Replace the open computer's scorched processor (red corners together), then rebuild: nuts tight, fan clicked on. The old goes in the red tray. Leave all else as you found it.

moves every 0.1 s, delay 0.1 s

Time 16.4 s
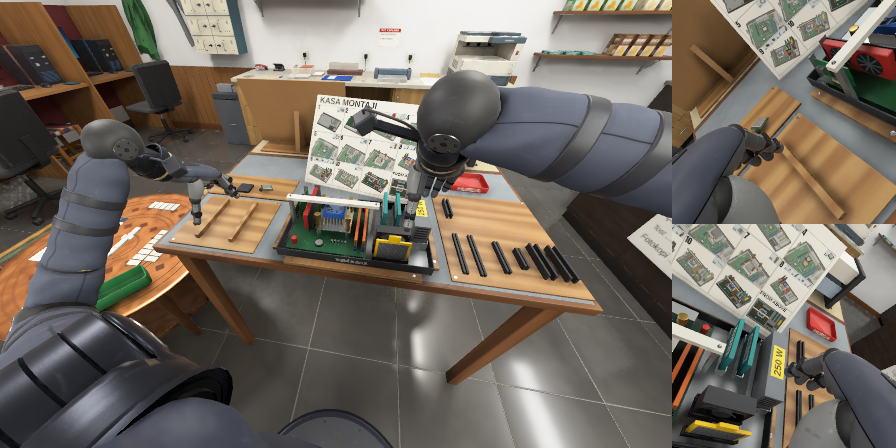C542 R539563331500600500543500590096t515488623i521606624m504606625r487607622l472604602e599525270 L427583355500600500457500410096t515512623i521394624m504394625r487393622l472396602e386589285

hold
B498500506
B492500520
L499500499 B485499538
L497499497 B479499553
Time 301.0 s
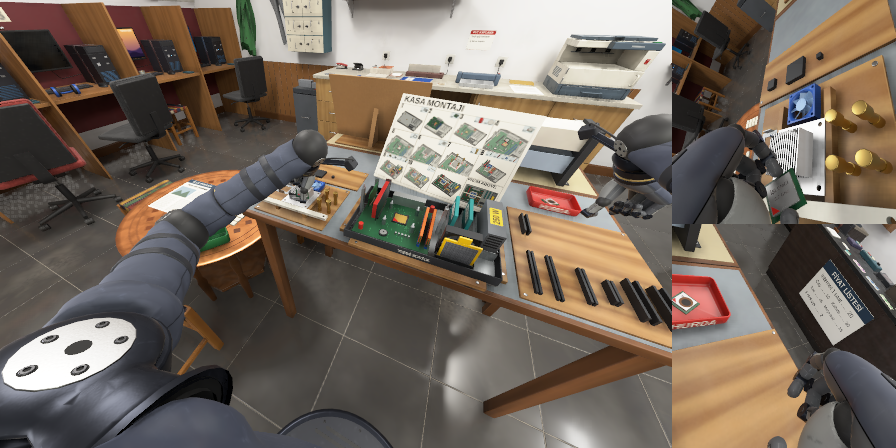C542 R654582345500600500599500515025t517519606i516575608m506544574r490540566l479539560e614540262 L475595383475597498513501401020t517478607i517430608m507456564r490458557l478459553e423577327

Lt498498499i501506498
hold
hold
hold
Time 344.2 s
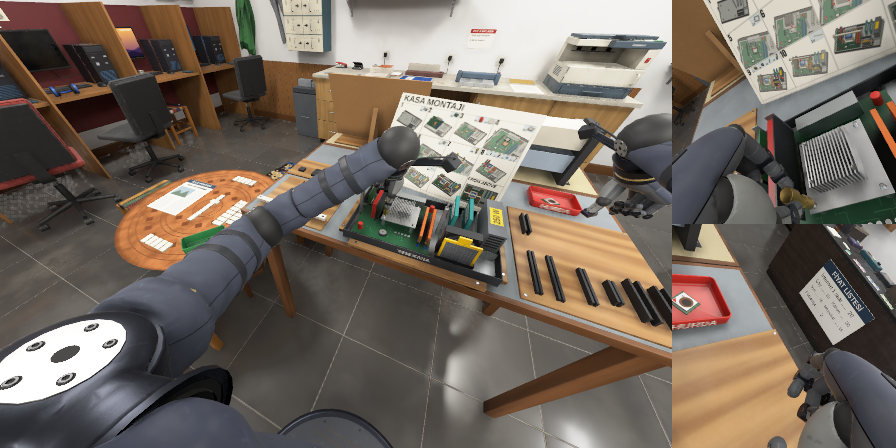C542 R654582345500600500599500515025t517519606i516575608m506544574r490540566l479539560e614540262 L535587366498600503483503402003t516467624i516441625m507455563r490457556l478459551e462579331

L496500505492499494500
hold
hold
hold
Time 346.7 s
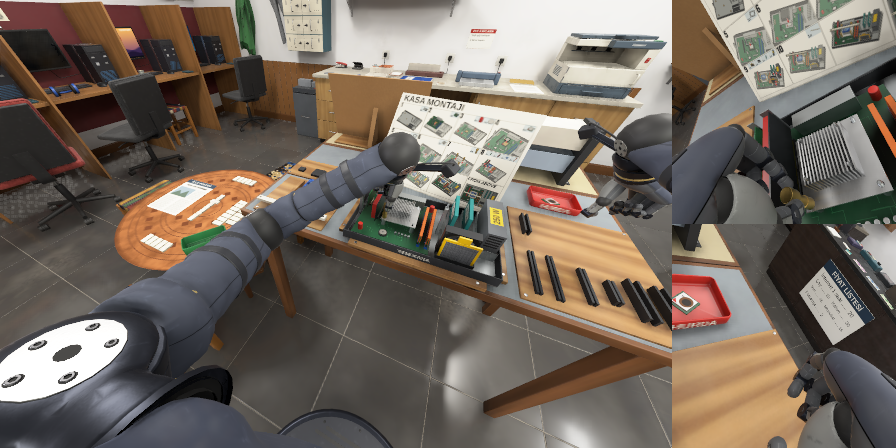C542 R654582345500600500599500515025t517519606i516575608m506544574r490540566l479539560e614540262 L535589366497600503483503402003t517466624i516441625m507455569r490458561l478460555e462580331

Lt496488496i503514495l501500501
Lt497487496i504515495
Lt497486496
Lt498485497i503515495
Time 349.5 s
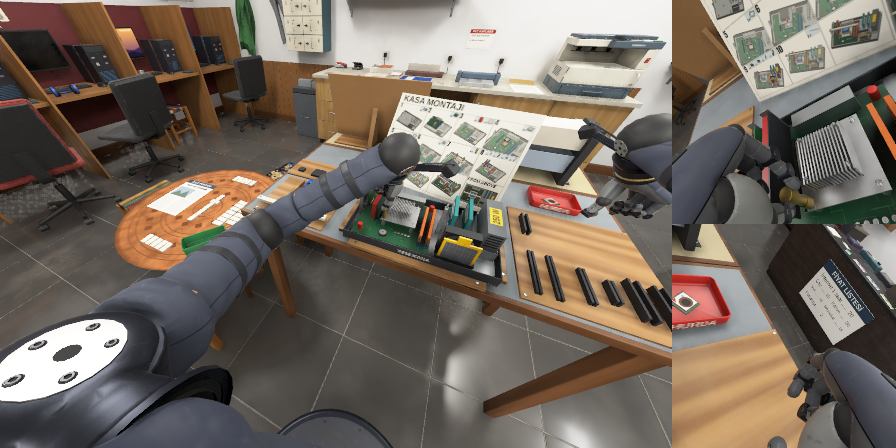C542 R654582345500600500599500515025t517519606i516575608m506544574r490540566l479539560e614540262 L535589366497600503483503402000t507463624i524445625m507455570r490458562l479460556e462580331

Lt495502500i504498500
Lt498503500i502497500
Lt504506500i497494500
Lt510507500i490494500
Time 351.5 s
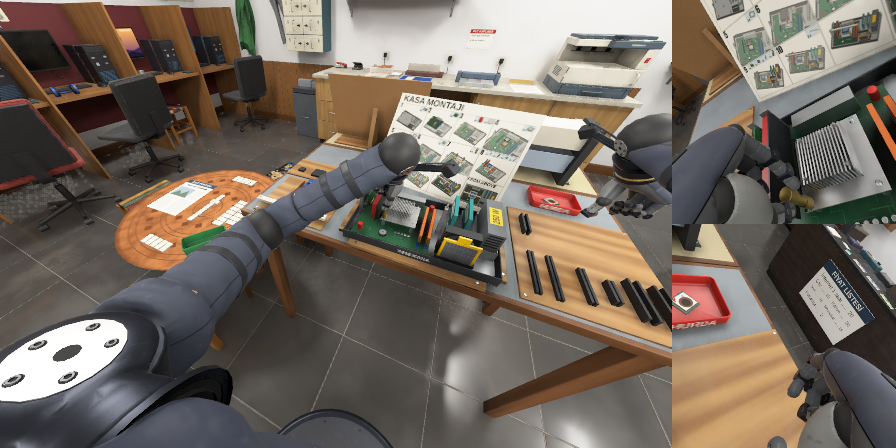C542 R654582345500600500599500515025t517519606i516575608m506544574r490540566l479539560e614540262 L535589366497600503483503402000t507463625i523444626m507455570r490458562l479460556e462580331

Lt496503500i504497500
Lt501505500i499495500
Lt508507500i493493500
Lt512506500i488494500
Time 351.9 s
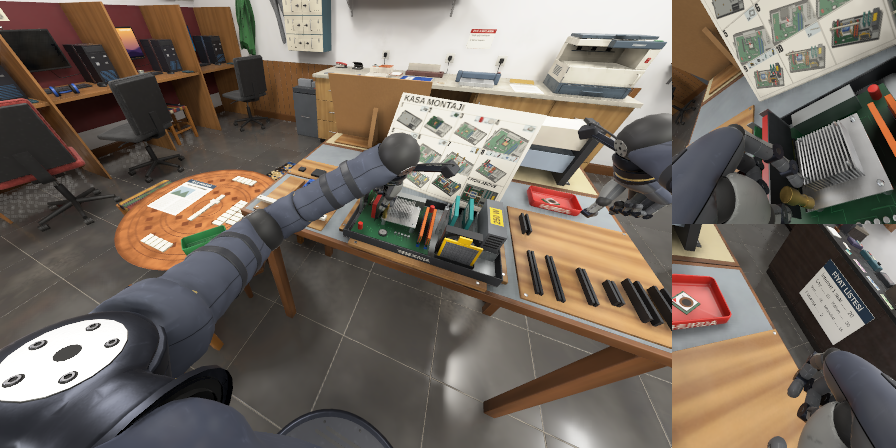C542 R654582345500600500599500515025t517519606i516575608m506544574r490540566l479539560e614540262 L535590366497600503483502402001t503465625i528442625m507455570r490458562l479460556e462580331

Lt511503499i490497499
Lt507497499i495504499
Lt503490498i500511498
Lt501485497i502515497
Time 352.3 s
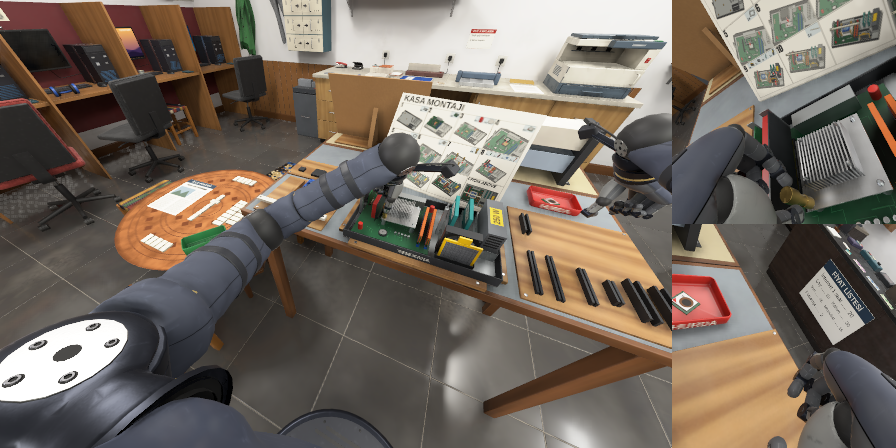C542 R654582345500600500599500515025t517519606i516575608m506544574r490540566l479539560e614540262 L535590366497600503483503402008t516470624i516438625m507455570r490458562l479460556e462580331

Lt498487497i502515496
hold
Lt497487496
Li504515495
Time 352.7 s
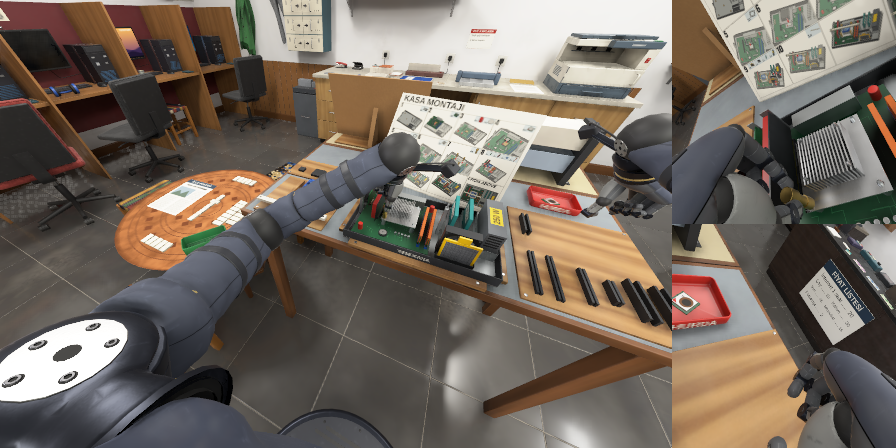C542 R654582345500600500599500515025t517519606i516575608m506544574r490540566l479539560e614540262 L535590366497600503483503402003t515466624i516441626m507455570r490458562l479460556e462580331

Lt498486496
Lt498485496i504515495
Li502515495
Lt501484497i501515495
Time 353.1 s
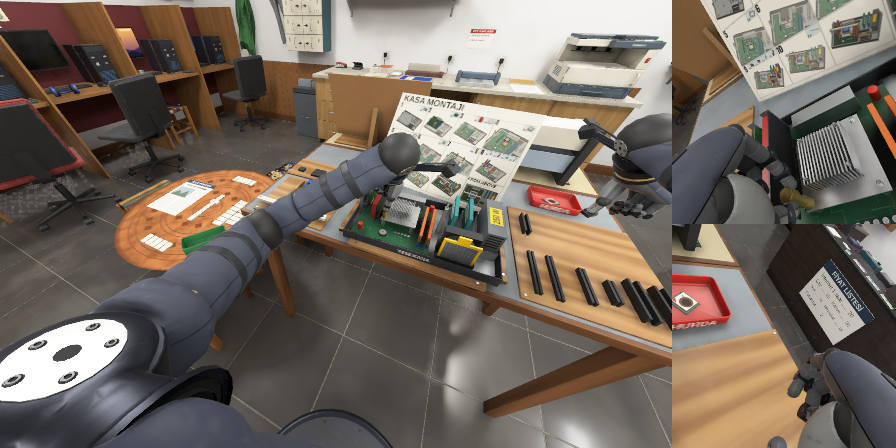C542 R654582345500600500599500515025t517519606i516575608m506544574r490540566l479539560e614540262 L535590366497600503483503402002t511465624i520442626m507455570r490458562l479460556e462580331

hold
Lt497498500i502501500
Lt495501500i503498500
Lt495502500i504497500
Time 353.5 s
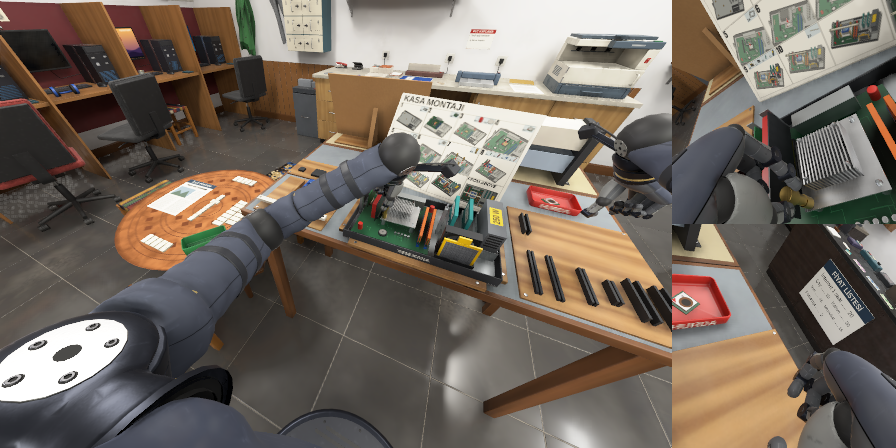C542 R654582345500600500599500515025t517519606i516575608m506544574r490540566l479539560e614540262 L535589366497600503483503402000t507463624i525445626m507455570r490458562l479460556e462580331

Lt498503500i501496500
Lt505506500i496494500
Lt511507500i490494500
Lt513505500i489496500
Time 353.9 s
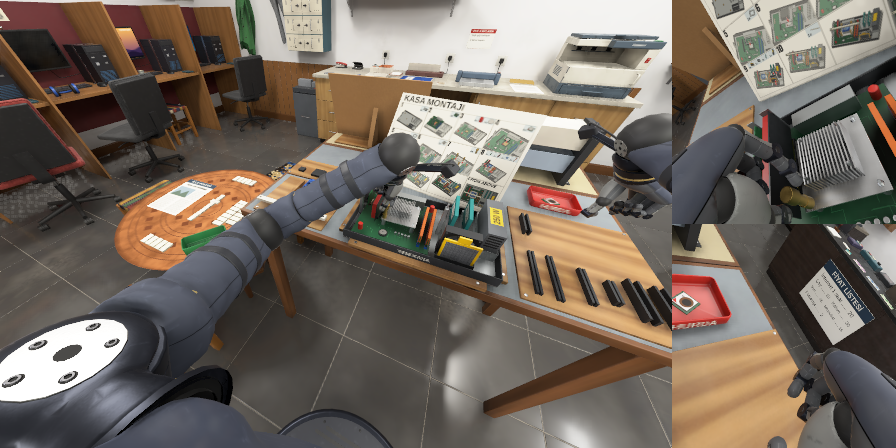C542 R654582345500600500599500515025t517519606i516575608m506544574r490540566l479539560e614540262 L535590366497600503483503402003t504466625i526441626m507455570r490458562l479460556e462580331

Lt509500499i492501499
Lt505492498i498508498
Lt501486497i501514497
Lt500485496i502515496
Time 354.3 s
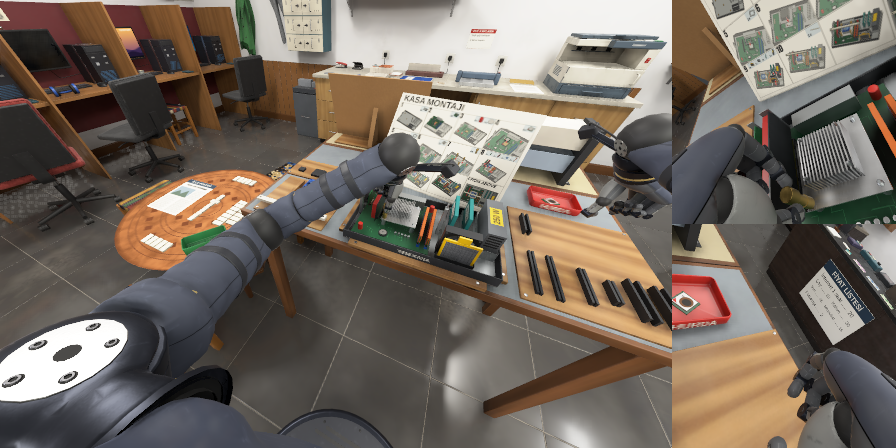C542 R654582345500600500599500515025t517519606i516575608m506544574r490540566l479539560e614540262 L535590366497600503483503402006t516469624i516439625m507455570r490458562l479460556e462580331

Lt497488497i502514496
Li503514495
Lt497487496
Li504515495
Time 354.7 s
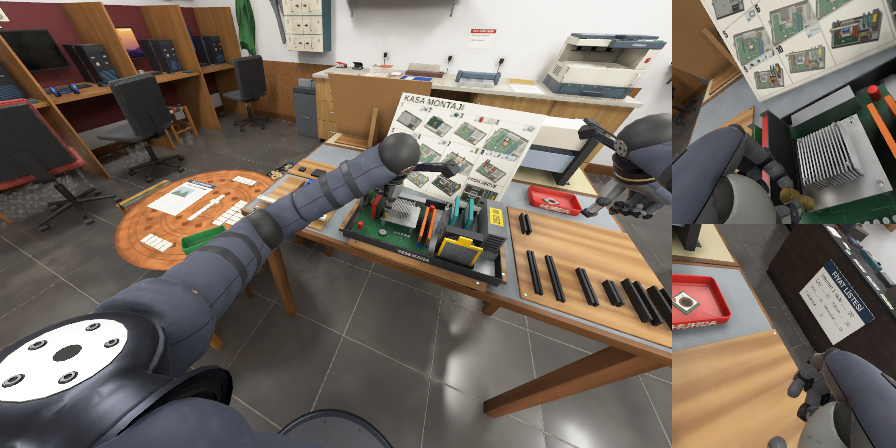C542 R654582345500600500599500515025t517519606i516575608m506544574r490540566l479539560e614540262 L535590366497600503483503402003t515466624i516441625m507455570r490458562l479460556e462580331

Lt498486496
Lt499485496i503515495
Lt500484497i501515495
hold
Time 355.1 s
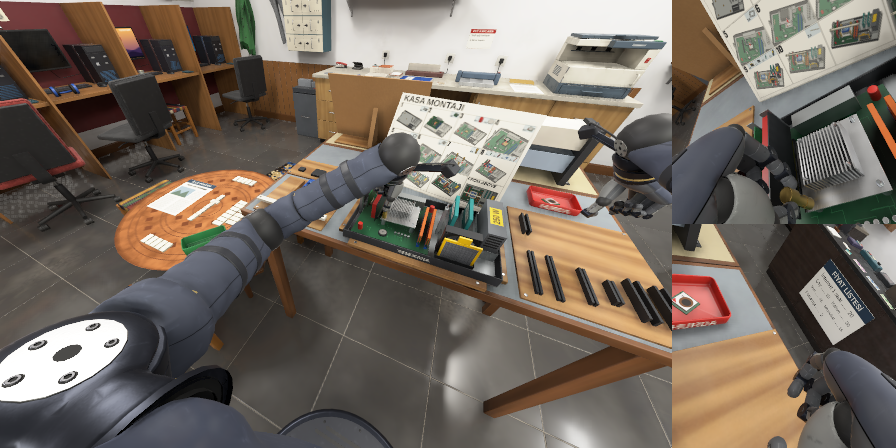C542 R654582345500600500599500515025t517519606i516575608m506544574r490540566l479539560e614540262 L535590366497600503483503402001t511465624i521442625m507455570r490458562l479460556e462580331

Li499514495
Lt496499500i504501500
Lt494502500i505499500
Lt496503500i503497500
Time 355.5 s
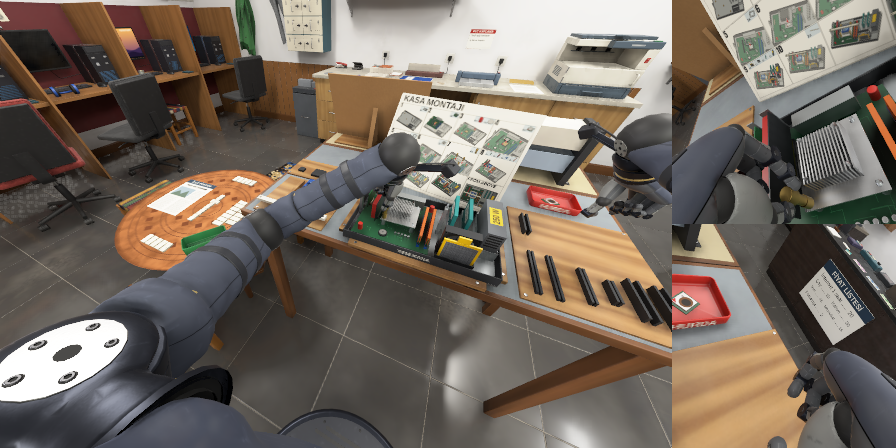C542 R654582345500600500599500515025t517519606i516575608m506544574r490540566l479539560e614540262 L535589366497600503483503402000t507463624i525445625m507455570r490458562l479460556e462580331

Lt502505500i498494500
Lt509506500i492493500
Lt513506500i489495500
Lt511502499i491499500
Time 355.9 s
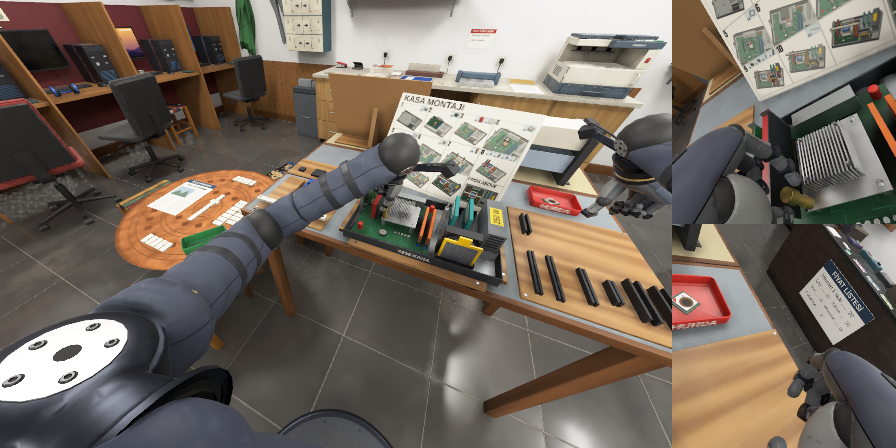C542 R654582345500600500599500515025t517519606i516575608m506544574r490540566l479539560e614540262 L535590366497600503483503402005t506468625i524439625m507455570r490458562l479460556e462580331

Lt506496499i496505499
Lt502488497i500512497
Lt501485496i502515496
Lt497487497i502515496
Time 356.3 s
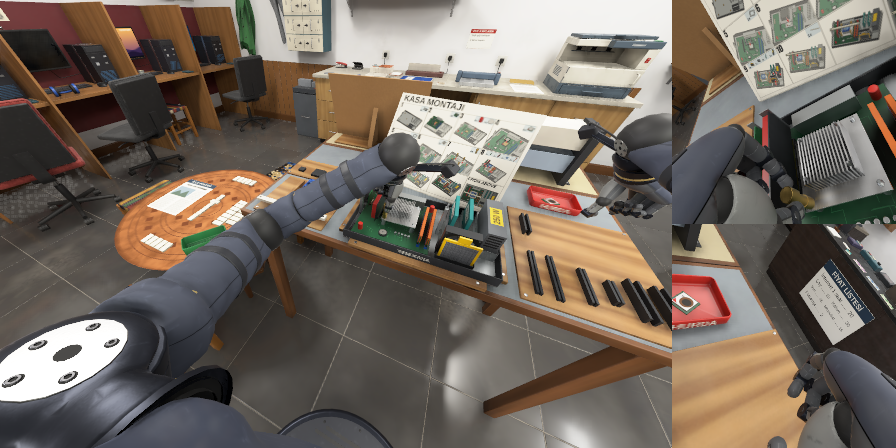C542 R654582345500600500599500515025t517519606i516575608m506544574r490540566l479539560e614540262 L535590366497600503483503402004t517467624i516440625m507455570r490458562l479460556e462580331

hold
Li503514495
Lt498487496i504515495
Lt498486496
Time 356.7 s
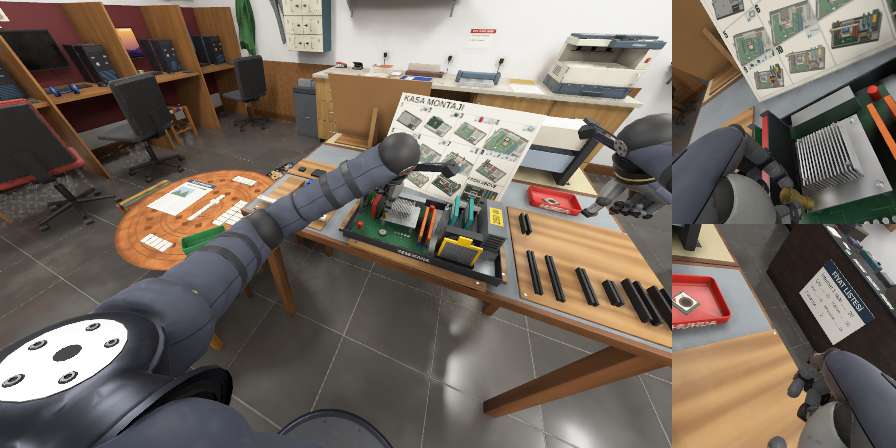C542 R654582345499600500599500515025t517519606i516575608m506544574r490540566l479539560e614540262 L535590366497600503483503402003t515466624i516441626m507455570r490458562l479460556e462580331

Lt499485496i503515495
hold
Lt501484497i501515495
hold
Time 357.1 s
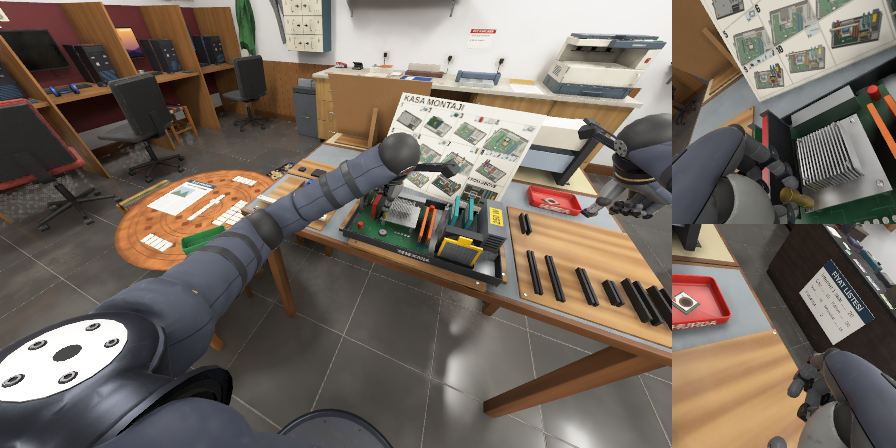C542 R654582345500600500599500515025t517519606i516575608m506544574r490540566l479539560e614540262 L535590366497600503483503402001t510465624i522443626m507455570r490458562l479460556e462580331

Lt496498500i503501500
Lt495501500i504498500
Lt495502500
Lt499504500i500496500
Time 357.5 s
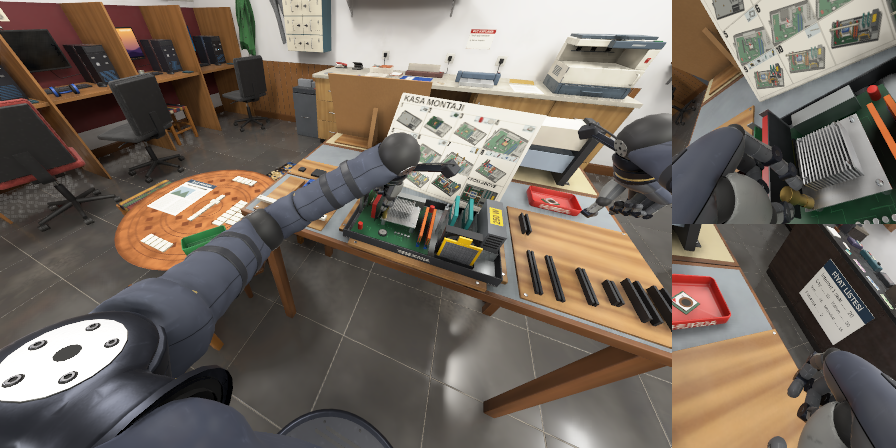C542 R654582345500600500599500515025t517519606i516575608m506544574r490540566l479539560e614540262 L535589366497600503483503402000t505464625i526444626m507455570r490458562l479460556e462580331

Lt506506500i494494500
Lt512506500i489494500
Lt512505499i489496500
Lt508499499i494502500
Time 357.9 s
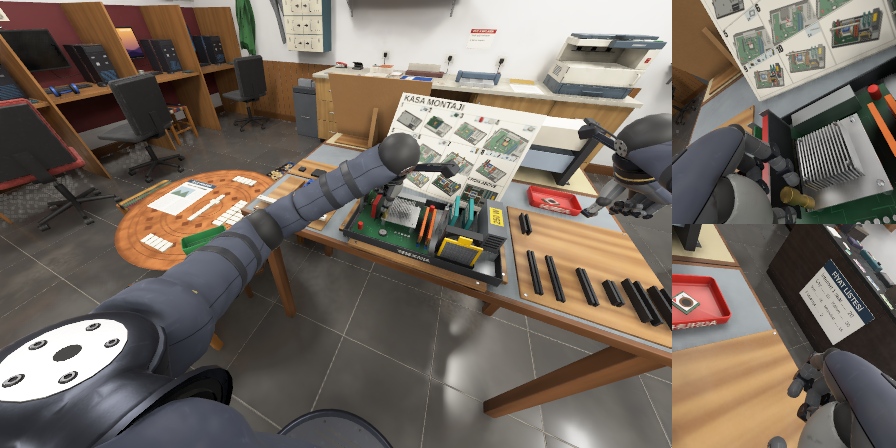C542 R654582345500600500599500515025t517519606i516575608m506544574r490540566l479539560e614540262 L535590366497600503483503402007t509469625i522438626m507455570r490458562l479460556e462580331

Lt503491498i498509498
Lt501485497i502515496
Lt497486497i502515496
hold
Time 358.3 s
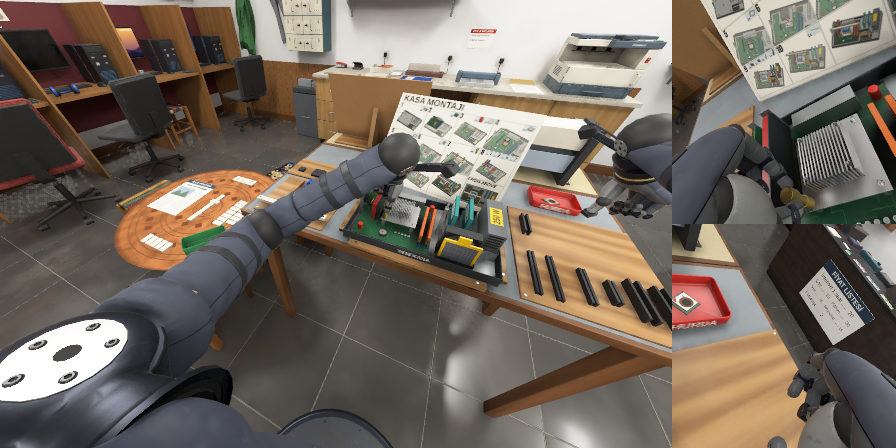C542 R654582345500600500599500515025t517519606i516575608m506544574r490540566l479539560e614540262 L535590366497600503483503402003t517466624i516440625m507455570r490458562l479460556e462580331

Li502514495
Lt498487496i504515495
Lt498486496
Li504515495
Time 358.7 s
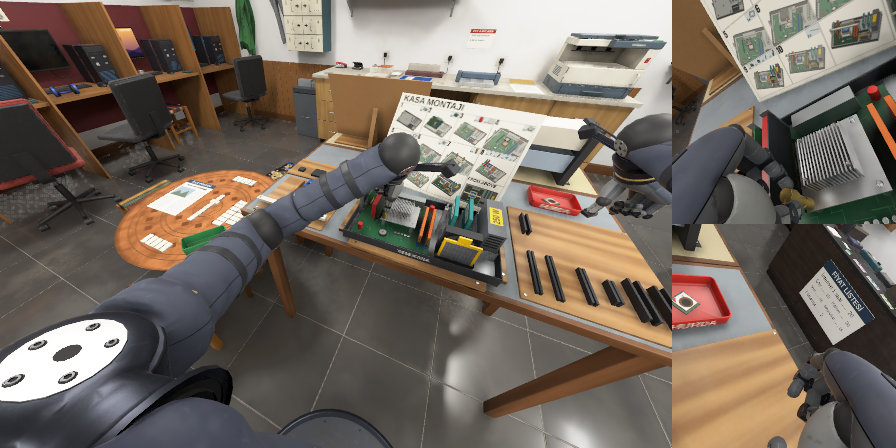C542 R654582345500600500599500515025t517519606i516575608m506544574r490540566l479539560e614540262 L535590366497600503483503402003t515466624i516441626m507455570r490458562l479460556e462580331

Lt499485496
Lt500485497i501515495
Lt502485497i500515495
Lt496497500i503503500
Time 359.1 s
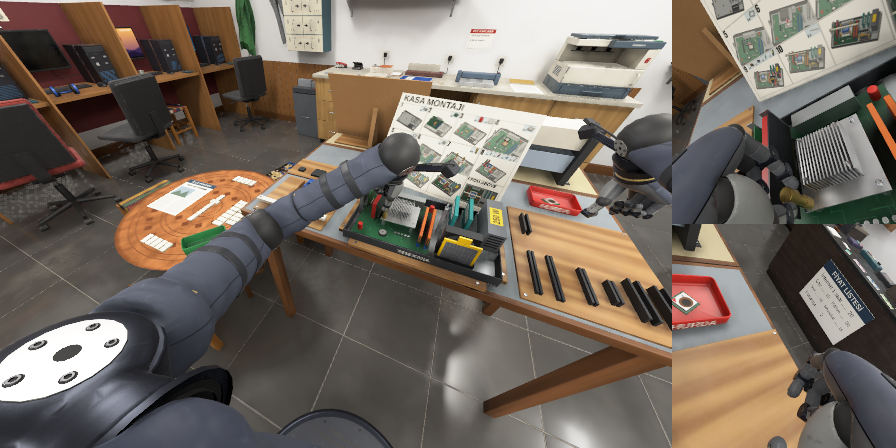C542 R654582345500600500599500515025t517519606i516575608m506544574r490540566l479539560e614540262 L535590366497600503483503402000t509464624i522443626m507455570r490458562l479460556e462580331

Lt495500499i504500499
Lt495502499i505498499
Lt498503499i502497499
Lt504506500i497494500
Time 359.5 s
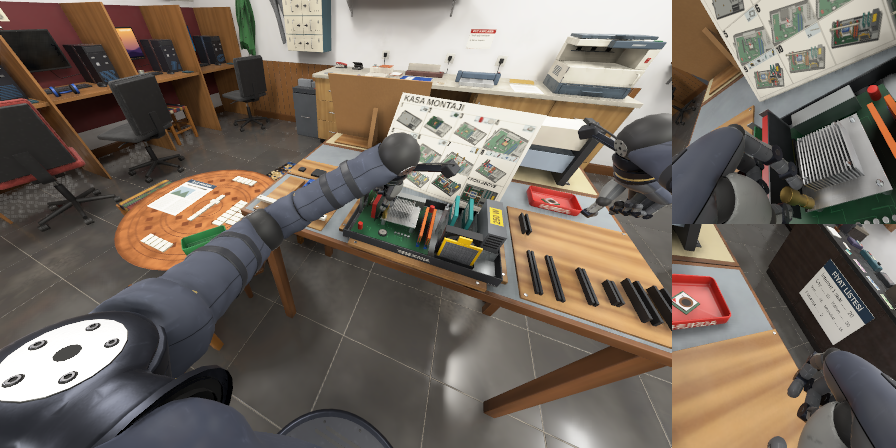C542 R654582345500600500599500515025t517519606i516575608m506544574r490540566l479539560e614540262 L535590366497600503483503402000t504464624i527444625m507455570r490458562l479460556e462580331

Lt510506500i491494500
Lt513505500i488495500
Lt509501500i491499500
Lt505494499i496506499
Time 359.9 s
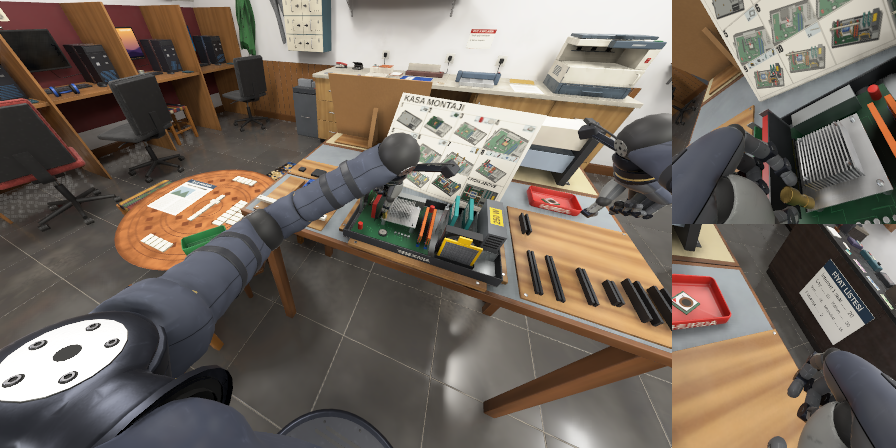C542 R654582345500600500599500515025t517519606i516575608m506544574r490540566l479539560e614540262 L535590366497600503483503402009t512470624i520437625m507455570r490458562l479460556e462580331

Lt502487498i501513498
Lt501485497i502516497
Lt497488497i502515496
Lt497488496
